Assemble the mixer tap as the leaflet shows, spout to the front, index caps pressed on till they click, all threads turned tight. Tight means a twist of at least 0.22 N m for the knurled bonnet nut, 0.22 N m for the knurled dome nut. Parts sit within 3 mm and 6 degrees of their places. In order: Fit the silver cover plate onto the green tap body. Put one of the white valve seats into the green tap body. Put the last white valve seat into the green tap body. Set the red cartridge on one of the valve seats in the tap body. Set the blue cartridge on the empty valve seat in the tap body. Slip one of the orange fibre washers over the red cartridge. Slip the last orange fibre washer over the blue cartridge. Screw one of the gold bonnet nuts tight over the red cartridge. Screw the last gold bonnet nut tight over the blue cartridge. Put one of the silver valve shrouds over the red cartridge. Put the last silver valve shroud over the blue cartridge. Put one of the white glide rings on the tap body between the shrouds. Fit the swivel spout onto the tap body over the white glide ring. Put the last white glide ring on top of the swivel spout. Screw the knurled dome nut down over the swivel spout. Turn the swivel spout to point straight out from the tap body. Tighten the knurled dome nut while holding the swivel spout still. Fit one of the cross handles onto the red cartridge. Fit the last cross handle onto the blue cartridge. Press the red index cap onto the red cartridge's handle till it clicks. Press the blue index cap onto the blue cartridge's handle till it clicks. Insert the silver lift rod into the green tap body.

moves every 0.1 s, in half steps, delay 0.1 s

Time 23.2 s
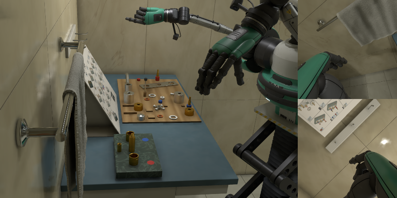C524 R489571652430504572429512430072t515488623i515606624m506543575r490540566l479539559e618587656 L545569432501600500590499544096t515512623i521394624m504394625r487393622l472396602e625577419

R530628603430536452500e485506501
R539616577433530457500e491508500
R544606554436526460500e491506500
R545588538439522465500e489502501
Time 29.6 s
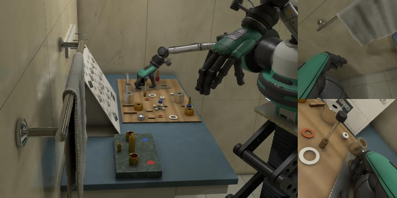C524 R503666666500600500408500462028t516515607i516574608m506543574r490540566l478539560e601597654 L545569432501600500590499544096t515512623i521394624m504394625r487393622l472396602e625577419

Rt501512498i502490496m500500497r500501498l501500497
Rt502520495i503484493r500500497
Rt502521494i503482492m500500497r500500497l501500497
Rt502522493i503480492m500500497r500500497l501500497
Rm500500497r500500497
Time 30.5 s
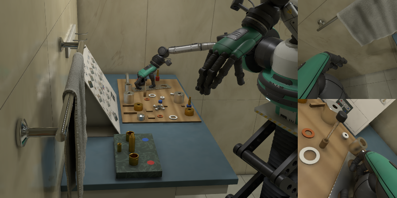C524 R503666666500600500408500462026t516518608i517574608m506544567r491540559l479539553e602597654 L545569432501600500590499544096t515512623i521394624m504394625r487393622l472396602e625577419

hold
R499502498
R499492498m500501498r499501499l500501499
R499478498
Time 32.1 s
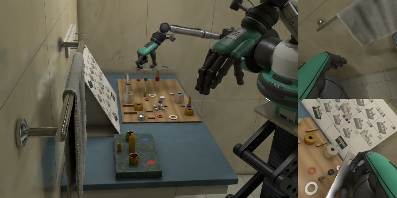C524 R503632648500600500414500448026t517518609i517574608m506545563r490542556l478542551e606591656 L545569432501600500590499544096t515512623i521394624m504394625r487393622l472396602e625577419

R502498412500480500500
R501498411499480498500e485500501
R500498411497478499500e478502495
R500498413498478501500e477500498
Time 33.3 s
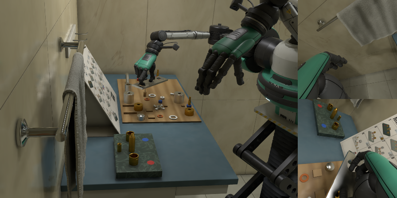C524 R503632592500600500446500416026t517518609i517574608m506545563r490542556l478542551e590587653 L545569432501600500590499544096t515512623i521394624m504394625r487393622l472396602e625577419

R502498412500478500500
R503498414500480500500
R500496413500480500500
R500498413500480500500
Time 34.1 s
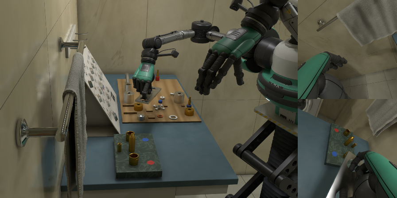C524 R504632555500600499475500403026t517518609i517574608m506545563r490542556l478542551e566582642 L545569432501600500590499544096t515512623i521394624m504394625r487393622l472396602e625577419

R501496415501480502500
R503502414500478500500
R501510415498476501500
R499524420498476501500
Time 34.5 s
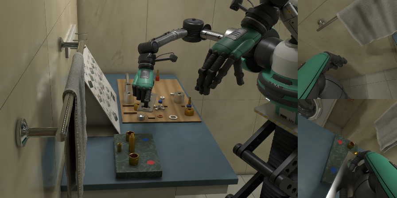C524 R504633537500600500490500401026t517518609i517574608m506545563r490543556l478542551e554578631 L545569432501600500590499544096t515512623i521394624m504394625r487393622l472396602e625577419

R500546436501484502500
R502564453501492502500e471512454
R503572474e484514472
R500570491e493518486
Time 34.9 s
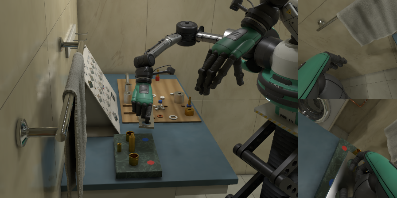C524 R504644524500600500501500400026t517519609i517574608m506545563r490543556l478542551e546579619 L545569432501600500590499544096t515512623i521394624m504394625r487393622l472396602e625577419

R500554500e497516493
R502536504
R501516502
hold
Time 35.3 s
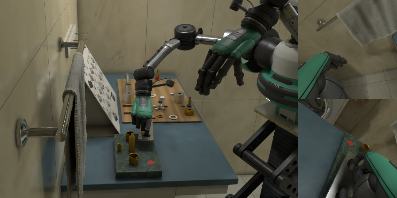C524 R504654524500600500500500400026t517519609i517574608m506545563r490543556l478542551e545583616 L545569432501600500590499544096t515512623i521394624m504394625r487393622l472396602e625577419

hold
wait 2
R505506497
R508516494
R506522495
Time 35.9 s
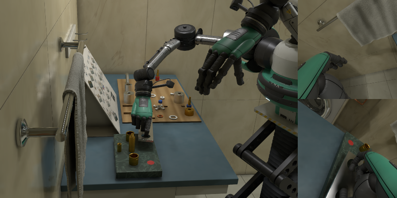C524 R504655524500600500500500400026t517519609i517574608m506545563r490543556l478542551e545583616 L545569432501600500590499544096t515512623i521394624m504394625r487393622l472396602e625577419

R502522499
R500520500
R500518500
R500510500
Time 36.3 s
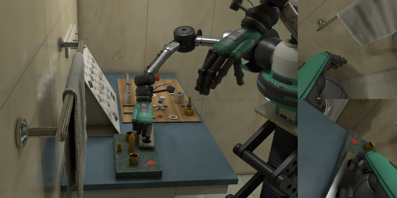C524 R505660523500600500500500400026t517519609i517574608m506545563r490543556l478542551e544585615 L545569432501600500590499544096t515512623i521394624m504394625r487393622l472396602e625577419

hold
hold
hold
Rt499514494i502483493
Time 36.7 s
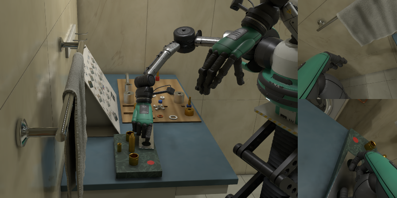C524 R504661523500600500500500400025t517520608i517576609m506545563r490543556l478542551e544586615 L545569432501600500590499544096t515512623i521394624m504394625r487393622l472396602e625577419

Rt500505498i501494498
Rt500499500i500501500
Rt500498500
Rt500498500i500502500
R501502502t499498500i500503500
R501500502t499496500i499504501
R500488500i499504501
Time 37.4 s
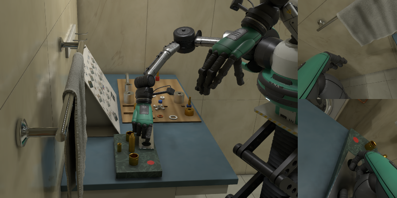C524 R505661523500600500500500400030t516517607i517579609m506545563r490543556l478542551e544586615 L545569432501600500590499544096t515512623i521394624m504394625r487393622l472396602e625577419

R500472500t499498501i500501500
R500452500t500499500i500499499m500499504r500498502l500499501
R500438500t500501500i499498498m500500506r500499504l501498505e504474509
R502432499m500500506r500497505l500498504e504472509
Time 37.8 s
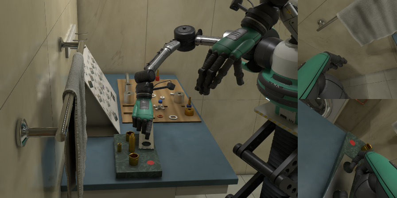C524 R505654523499600500500500400033t516514608i517580609m506544565r490542557l478541551e545584616 L545569432501600500590499544096t515512623i521394624m504394625r487393622l472396602e625577419

R500434500i500499499m500500506r500499506l501499506e503476507
R500452500m500499505e502486504
R499466498i500499500r500501503l501499504e501488502
R500482500m500500502r500500502l500500502
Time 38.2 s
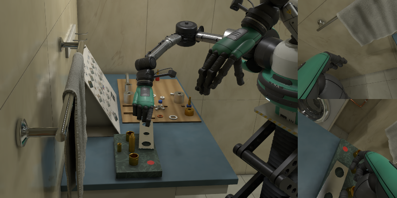C524 R505643523499600500500500400031t516515608i516579608m506543573r490540564l479540558e545579618 L545569432501600500590499544096t515512623i521394624m504394625r487393622l472396602e625577419

Rl500500501
hold
Rr500500501
hold
Rt501499503i500503505m500500504
Rt502492512i502512514m499502521
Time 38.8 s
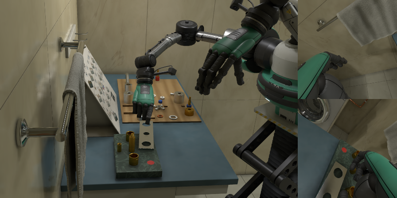C524 R505641523500600500500500400031t516515608i516578608m506544574r490540566l479539559e545579618 L545569432501600500590499544096t515512623i521394624m504394625r487393622l472396602e625577419

Rt501482516i504521516m499523542
Rt496478511i505521509m500555544
Rt499483504i506509503m501553527
Rt499491499i504503500m501536507
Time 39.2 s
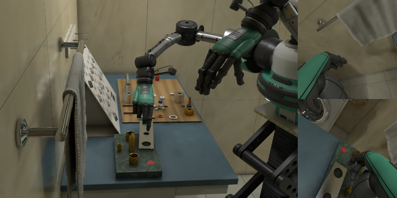C524 R505641523500600500500500400071t516497624i519601625m505567618r490540566l479539559e546579618 L545569432501600500590499544096t515512623i521394624m504394625r487393622l472396602e625577419

Rt500496499i503502500m501516500
hold
hold
R501490502500506500500t500503501i500494501m500498499
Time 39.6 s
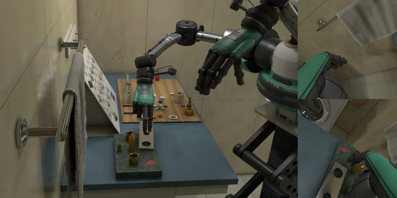C524 R505641523500600500500500400096t515488623i524605624m506605626r490540566l479539559e546579618 L545569432501600500590499544096t515512623i521394624m504394625r487393622l472396602e625577419

R501480506500514500500t500509501i500489501m500492499
R500482513500532500500t500511501i500486500m500489499
R500490518500550500500t500512500i500494500m500487500
R501496521500560500500t500504500i500496500m500494501
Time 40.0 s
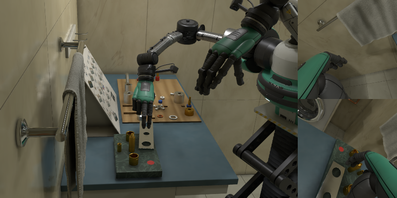C524 R504638525500600500489500401084t515497624i524594625m506598625r490540566l479539559e547577620 L545569432501600500590499544096t515512623i521394624m504394625r487393622l472396602e625577419

R502498523500564500500t500504500i500498500m500495500
R502500523500566500500t500506500i500495500r500500499
R502500523500568500500t500502500i500499500m500498500r499500500e512492516
R501500524500568500500e509492509
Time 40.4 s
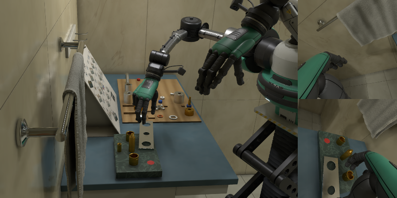C524 R505638529500600500447500415070t515504624i524589625m506590625r490540566l479539559e551576627 L545569432501600500590499544096t515512623i521394624m504394625r487393622l472396602e625577419

R501498524500568500500t500499500
R501498524500568500500
R501502524502568499500r501500500
R500506522503566501500
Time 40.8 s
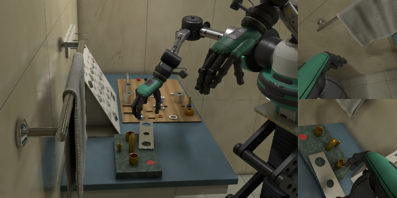C524 R505638535500600499413499451069t515504624i524589625m506589625r489540566l479539559e553575628 L545569432501600500590499544096t515512623i521394624m504394625r487393622l472396602e625577419

R501514520503564501500e480494472
R500532518502552499500e480494467
R501546515502536499500e483506475
R501548511502520499500e489510486
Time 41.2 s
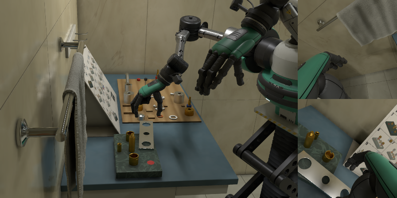C524 R505642539500600499400500492069t515505624i524589625m506589625r490540566l479539559e549575623 L545569432501600500590499544096t515512623i521394624m504394625r487393622l472396602e625577419

R503546507e491514491
R500524500
hold
hold
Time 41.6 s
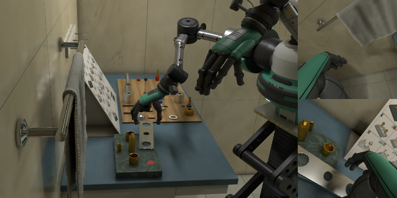C524 R505650540500600500400500501069t515505624i524589625m506589625r490540566l479539559e547577621 L545569432501600500590499544096t515512623i521394624m504394625r487393622l472396602e625577419

hold
hold
hold
R500512500
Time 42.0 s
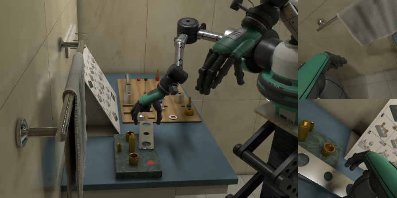C524 R505650540500600500400500501069t515505624i524589625m506589625r490540566l479539559e547577621 L545569432501600500590499544096t515512623i521394624m504394625r487393622l472396602e625577419

R502522499
R501528497
R499526498
R500526500
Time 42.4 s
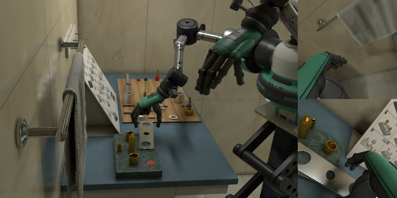C524 R505654540500600500400500501069t515505624i524589625m506589625r490540566l479539559e547578620 L545569432501600500590499544096t515512623i521394624m504394625r487393622l472396602e625577419

R500522500
hold
hold
R500498500
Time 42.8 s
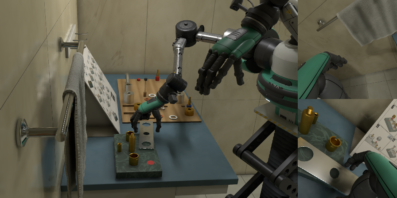C524 R505658540500600500400500501069t515505624i524589625m506589625r490540566l479539559e546580619 L545569432501600500590499544096t515512623i521394624m504394625r487393622l472396602e625577419

Rt500505500i500494500m500494500
Rt500511500i500489500m500489500
Rt500512500i500488500m500488500
Rt500511500i500488500m500488500
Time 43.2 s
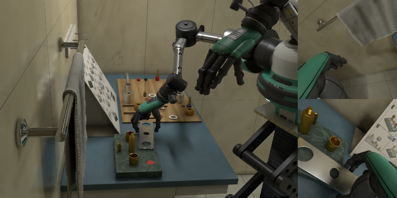C524 R505658540500600500400500501054t515512624i524581625m506581625r490540566l479539559e546580619 L545569432501600500590499544096t515512623i521394624m504394625r487393622l472396602e625577419

Rt500499500i499500500m500499500
Rt501513498i499495499m500495498r500500498l500500499
Rt502528494i499489498m499490496r500500497l500500497
Rt503536491i499483497m499484495
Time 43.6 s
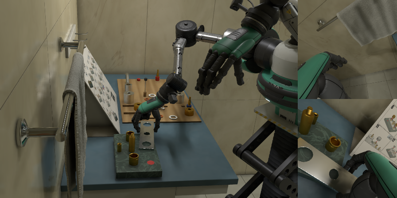C524 R505658540500600500400500501049t515514624i524578625m506578625r491540565l479539559e546580619 L545569432501600500590499544096t515512623i521394624m504394625r487393622l472396602e625577419

Rr500500497l501501497
Rt503536490i498480496m500481495r500500497
Rl501501498
Rr499500497l500500498
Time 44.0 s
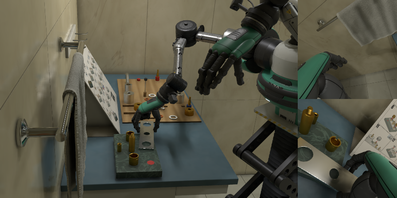C524 R505658540500600500400500501048t515515624i524578625m506578625r491540561l479540555e546580619 L545569432501600500590499544096t515512623i521394624m504394625r487393622l472396602e625577419

hold
Rr500501497l500500498
hold
R500494500
R500482500r499501498l500501499
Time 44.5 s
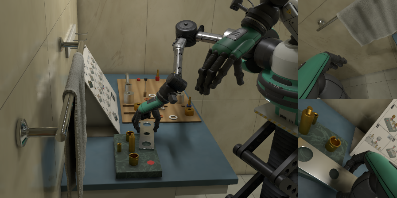C524 R505658540500600500400500501048t515515624i524578625m507578625r490541558l479540553e546580619 L545569432501600500590499544096t515512623i521394624m504394625r487393622l472396602e625577419

R500470500
R500464500
R501456502r500502499l500501499e507482510
R500440500e509474509
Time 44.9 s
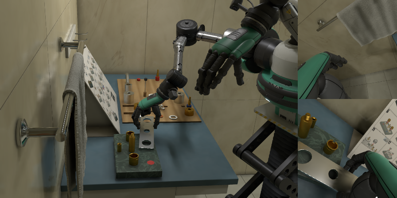C524 R505653540500600500400500501048t515515624i524578625m507578625r490542556l478541552e547578620 L545569432501600500590499544096t515512623i521394624m504394625r487393622l472396602e625577419

R499424498
R499412494
R493420481500498500500
R480432459500494500500
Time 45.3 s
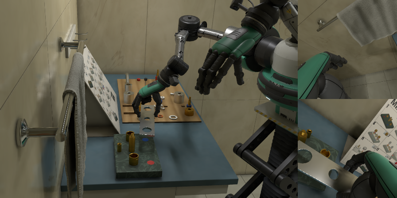C524 R505639539500600500400500501048t515515624i524578625m507578625r490543556l478542551e548573622 L545569432501600500590499544096t515512623i521394624m504394625r487393622l472396602e625577419

R469456440500492500500
R463480429500490500500e472480438
R463494423498490501500e472486429
R462498421498490501500e475490425
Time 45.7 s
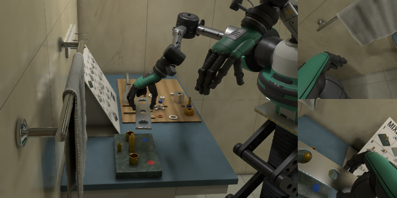C524 R499629528500600500400500496048t515515624i524578625m507578625r490543556l478542551e544569613 L545569432501600500590499544096t515512623i521394624m504394625r487393622l472396602e625577419

R465506428498492501500
R472524442499492503500
R482538462
R490536483
